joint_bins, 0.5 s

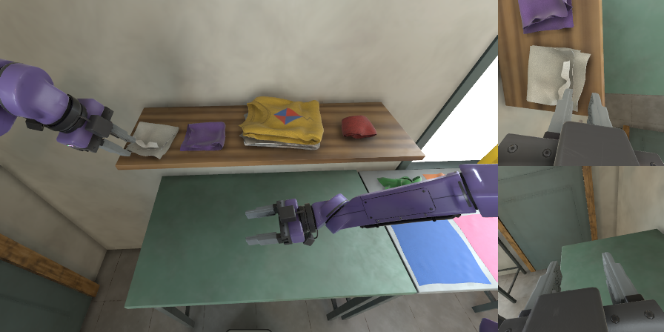R joints 118 40 30 123 -138 38 15, 381 -6 245, -2 96 -28, 100 2 0, 60. L joints 131 75 67 111 80 88 84, 513 296 401, 37 -27 -89, -88 20 -43, 25. Torso joints 839. Base. Head 0 48. Camera 129 0 753, 67 0 -74, 0 -100 0

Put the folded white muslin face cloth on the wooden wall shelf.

128 128 128 128 128 128 128 162 134 92 127 99 127 165 115 48 128 128 128 128 128 128
